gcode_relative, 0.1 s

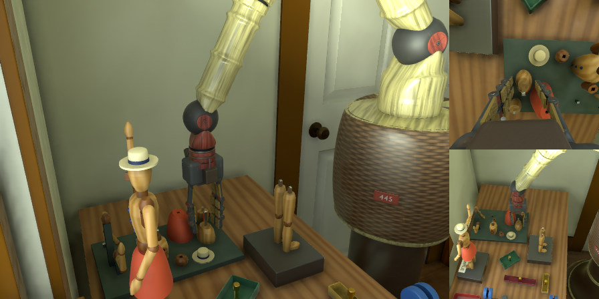R 472 -385 64, 0 0 -100, 89 -45 0, 53. Base. Camera 1137 104 577, -79 -50 -36, -54 84 -1

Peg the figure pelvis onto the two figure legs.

G91 G1 X-1.0 Y0.2 Z-1.4
